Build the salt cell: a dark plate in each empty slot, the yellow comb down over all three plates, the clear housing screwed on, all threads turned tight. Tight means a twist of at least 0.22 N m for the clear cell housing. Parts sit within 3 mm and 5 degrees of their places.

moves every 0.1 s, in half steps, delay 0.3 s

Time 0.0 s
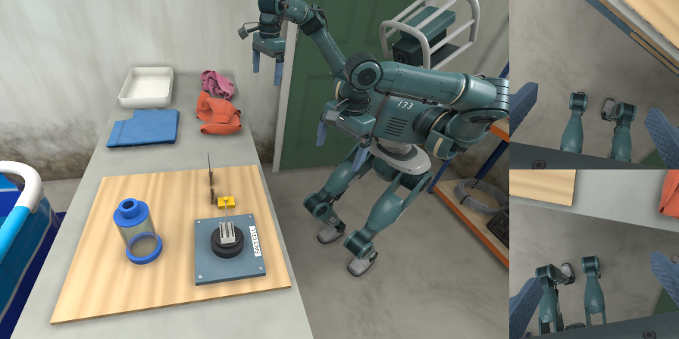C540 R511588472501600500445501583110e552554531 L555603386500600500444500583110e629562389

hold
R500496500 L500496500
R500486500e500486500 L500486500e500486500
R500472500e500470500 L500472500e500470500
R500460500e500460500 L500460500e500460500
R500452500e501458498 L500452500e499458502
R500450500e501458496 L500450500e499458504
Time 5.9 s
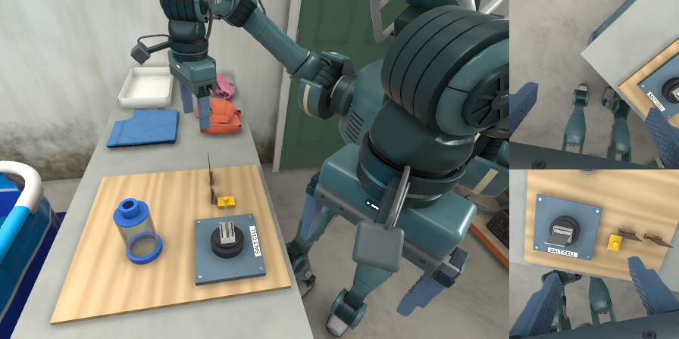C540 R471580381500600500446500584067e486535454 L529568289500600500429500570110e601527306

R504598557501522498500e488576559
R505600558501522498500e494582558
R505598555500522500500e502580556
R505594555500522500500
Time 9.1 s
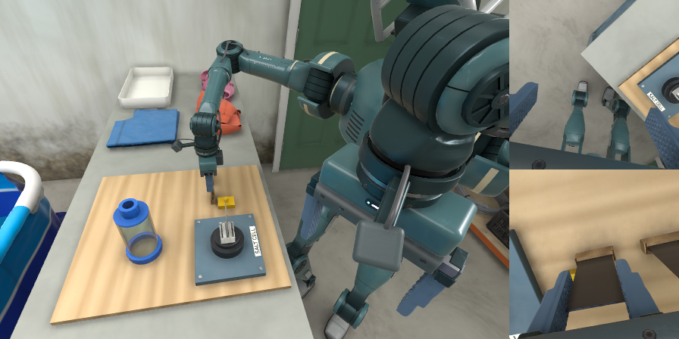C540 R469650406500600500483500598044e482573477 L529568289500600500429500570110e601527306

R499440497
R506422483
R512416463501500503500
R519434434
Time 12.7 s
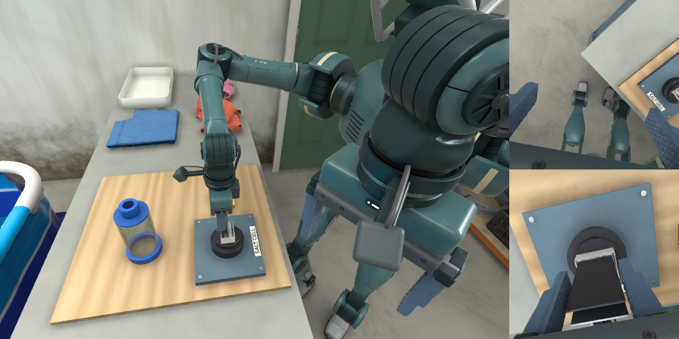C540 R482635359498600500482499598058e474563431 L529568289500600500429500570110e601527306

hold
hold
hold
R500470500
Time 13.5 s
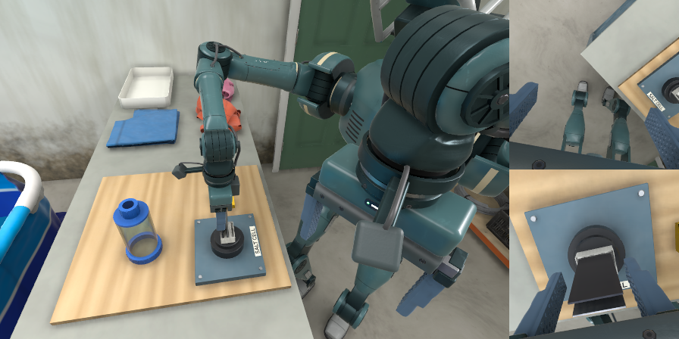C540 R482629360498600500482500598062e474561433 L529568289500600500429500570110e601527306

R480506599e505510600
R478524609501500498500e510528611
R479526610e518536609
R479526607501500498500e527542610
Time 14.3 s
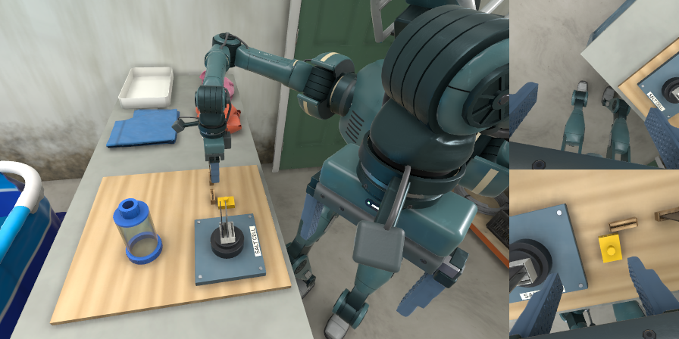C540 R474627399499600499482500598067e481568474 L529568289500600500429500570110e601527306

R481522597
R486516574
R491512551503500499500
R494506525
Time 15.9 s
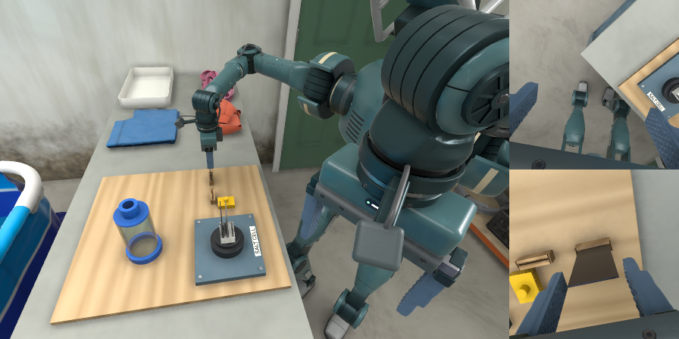C540 R467647429500600500483500598058e497580496 L529568289500600500429500570110e601527306

R500500500499500502460
R500498500500500500490
R500500500500500500490
R500500500500500500490
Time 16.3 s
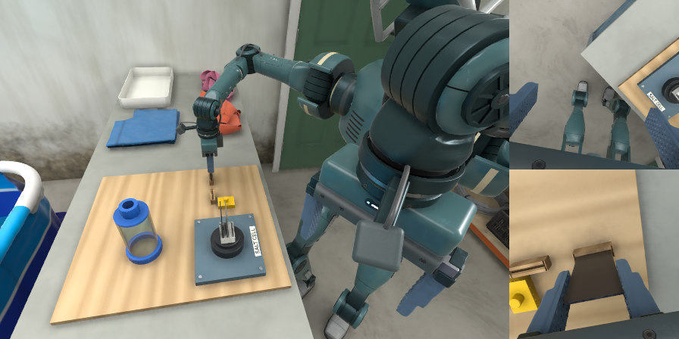C540 R467650429499600500483500598044e497580496 L529568289500600500429500570110e601527306

hold
hold
hold
hold
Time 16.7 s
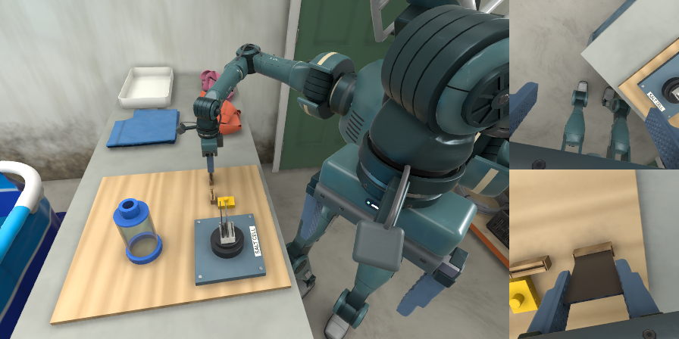C540 R467650429500600500483500598044e497580496 L529568289500600500429500570110e601527306

R500466500
R503430495e506508502
R514416471
R526422441
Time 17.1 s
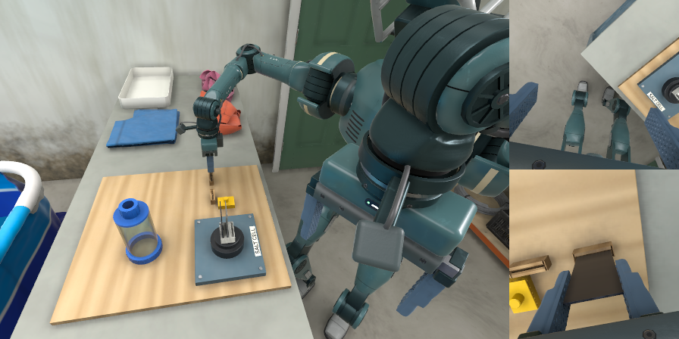C540 R467647429500600500483500598044e497580496 L529568289500600500429500570110e601527306

R537446412500500500500
R545470393499500502500
R547480385e437442402
R549480387e445440393
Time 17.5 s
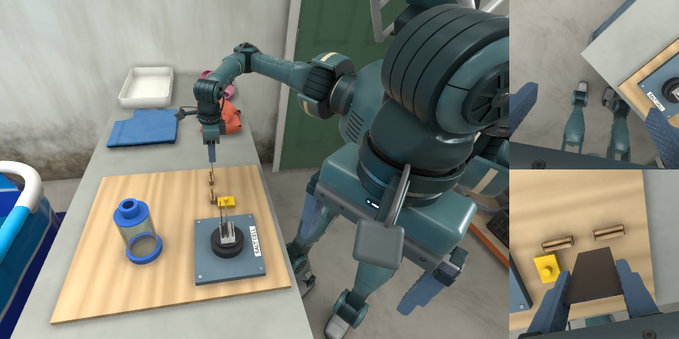C540 R472631417499600500483500598044e490576489 L529568289500600500429500570110e601527307

R547478390499500502500e455450388
R545482396e467458389
R535486416
R525490442497500501500
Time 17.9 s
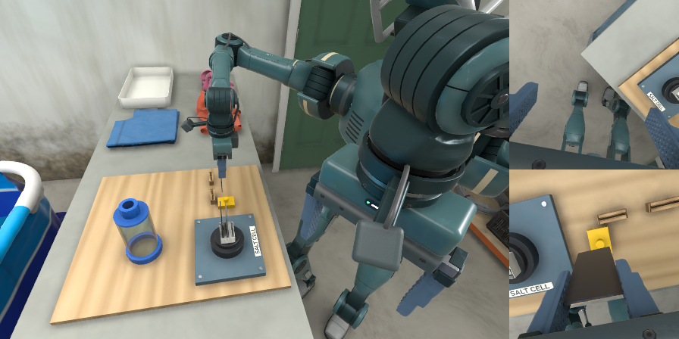C540 R483626392498600501482499598044e478564466 L529568289500600500429500570110e601527307

R512494470
hold
hold
hold
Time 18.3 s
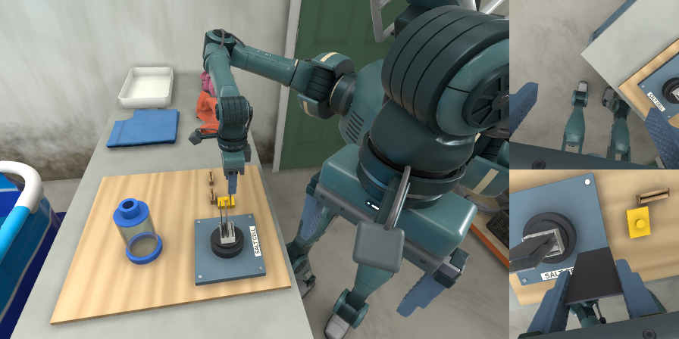C540 R488624379497600500482500598044e475559451 L529568289500600500429500570110e601527306

hold
R503500473
R507500445
R509500430
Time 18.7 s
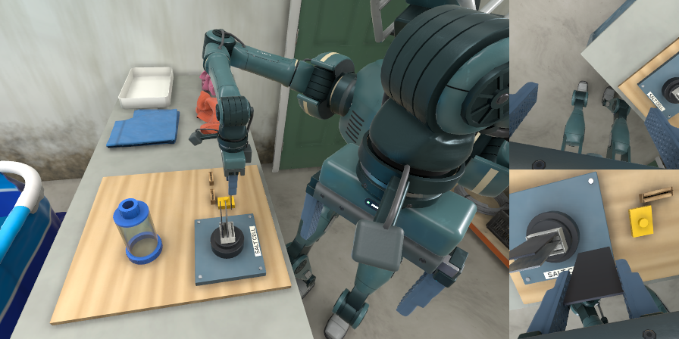C540 R488624379497600499482500598044e475560452 L529568289500600500429500570110e601527306

R508500432
R506508449
R503514469
R501520487
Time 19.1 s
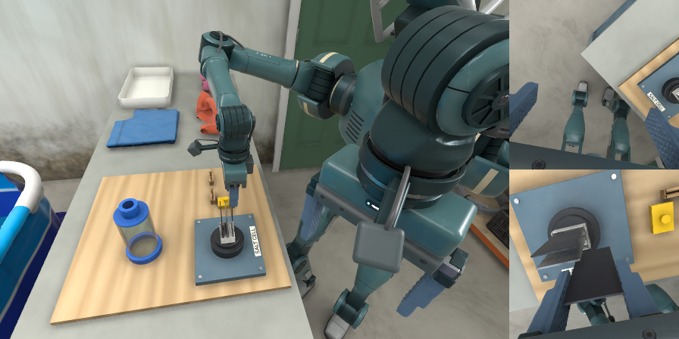C540 R490624365497600500482500598044e474558437 L529568289500600500429500570110e601527306

R499524497
R500526500
R500528500e500504493
R500528500
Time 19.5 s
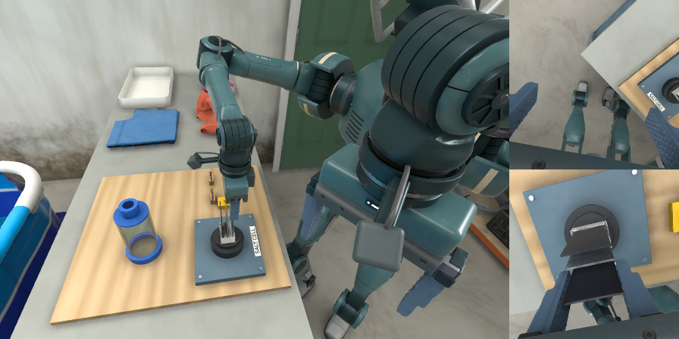C540 R490628361497600500483500598044e474560433 L529568289500600500429500570110e601527306

R500526500
R500516500
R500504500
hold
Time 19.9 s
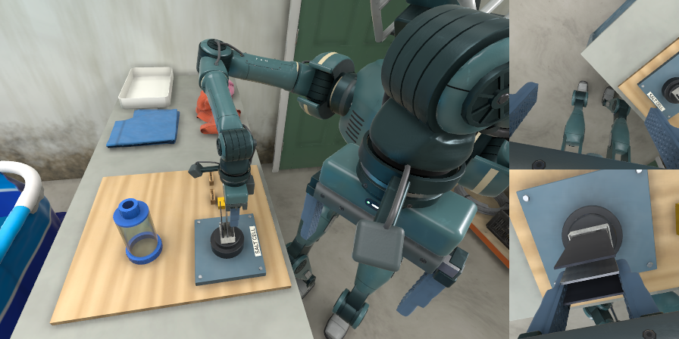C540 R490635361497600500483500598044e474561431 L529568289500600500429500570110e601527306

hold
R500502500500500500516
hold
R500500500
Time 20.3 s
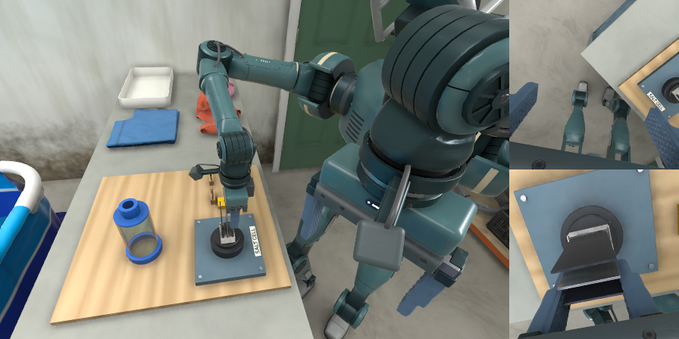C540 R490635361497600500482500598044e474561431 L529568289500600500429500570110e601527306

hold
hold
R500500500
hold
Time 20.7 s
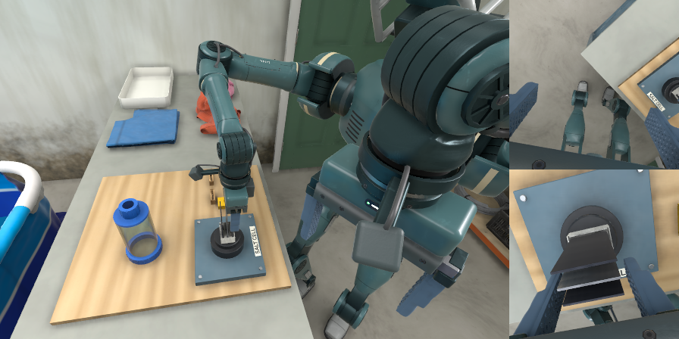C540 R490635361497600500482500598060e474561431 L529568289500600500429500570110e601527306

hold
R500470500
R500438504
R497426524
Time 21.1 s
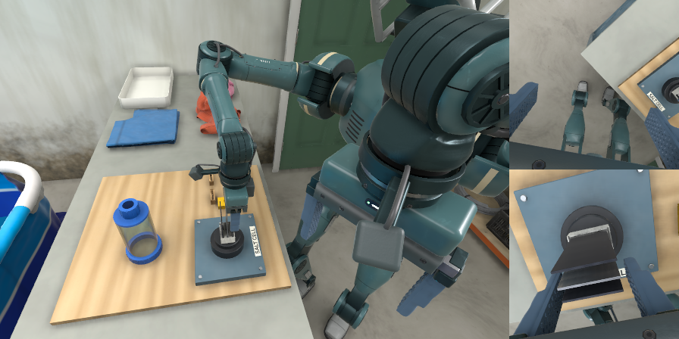C540 R490635361497600500482500598060e474561431 L529568289500600500429500570110e601527306

R493434548501500498500
R487472580501502498500
R484510603501502498500
R483526612e513530617
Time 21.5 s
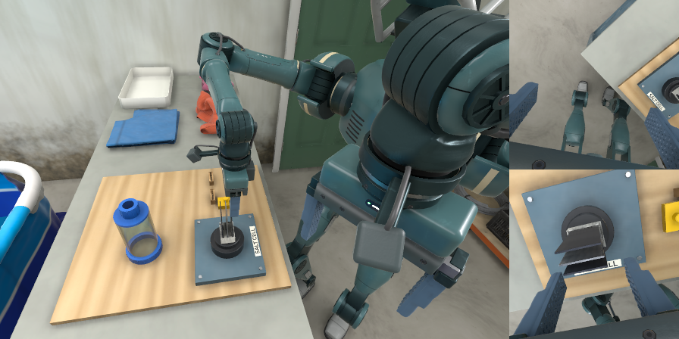C540 R489621366498600500482500598060e475557439 L529568289500600500429500570110e601527306

R485534609501500498500e521536611
R487556591501500498500e523544591
R490582572
R492598545501500498500
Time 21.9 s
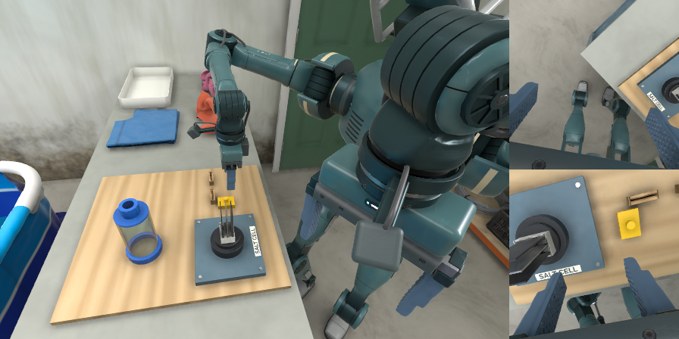C540 R486625390499600499483500599060e477563464 L529568289500600500429500570110e601527307

R498598522
R499580509
R499556502
R500528500
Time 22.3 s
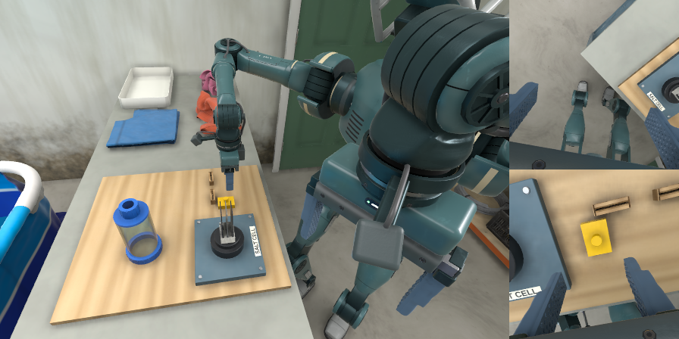C540 R485645401500600500483500599060e480572473 L529568289500600500429500570110e601527306

hold
hold
hold
R491526499500502500492
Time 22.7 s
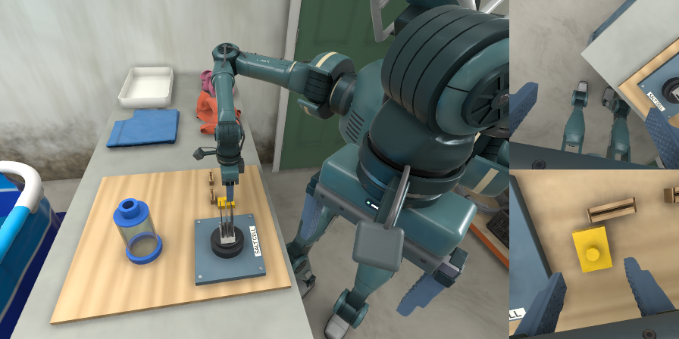C540 R485653401500600500483500599060e479574472 L529568289500600500429500570110e601527306

R482552498
R487558499
R496550500500500500460
R502530501498500499460
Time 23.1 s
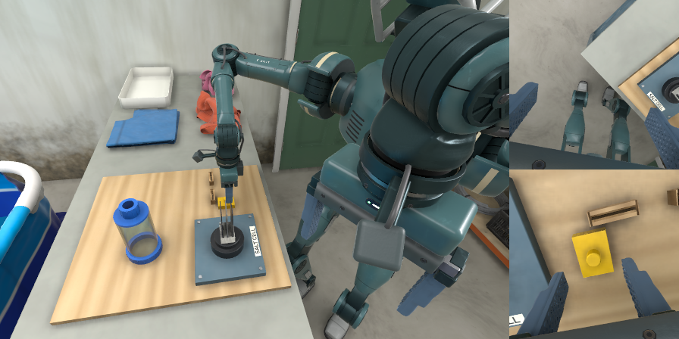C540 R483658401500600500484500599052e478575470 L529568289500600500429500570110e601527306

R502510501500500500460
R500502500500500500490
R500502500500500500490
R500502500500500500490
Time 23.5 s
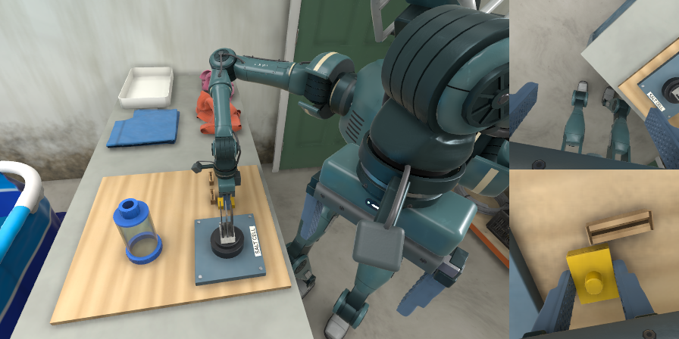C540 R482665401500600500484500599039e477577468 L529568289500600500429500570110e601527306

hold
hold
hold
hold
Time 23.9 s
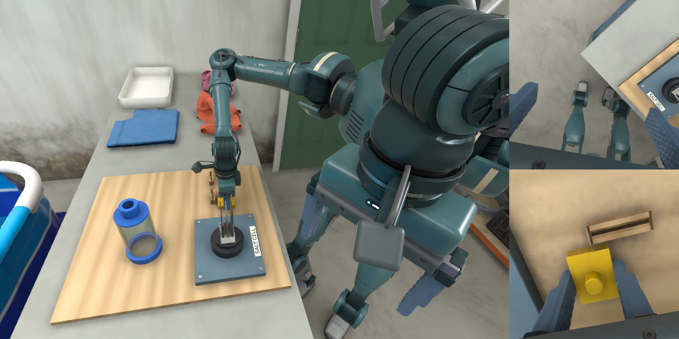C540 R482665401500600500484500599038e477577468 L529568289500600500429500570110e601527306

R500470500
R499436494500504500500
R493418477500526500500
R485416460500550500500
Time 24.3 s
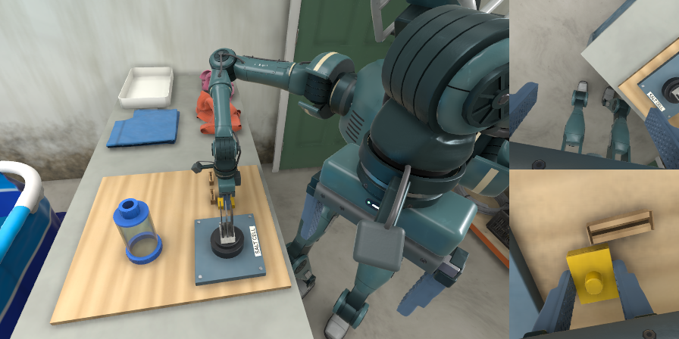C540 R482662401500600500484500599038e478577469 L529568289500600500429500570110e601527306

R481420445501566498500
R479424437500574500500
R479424432502576501500
R479424432500576500500e489458439
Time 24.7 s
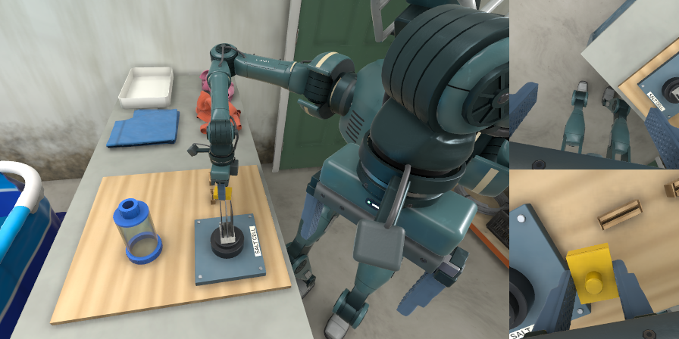C540 R479645393500600500517500598038e477572465 L529568289500600500429500570110e601527306

R478424434500576500500
R479426437500576500500
R478424434500578500500
R479428437500574500500
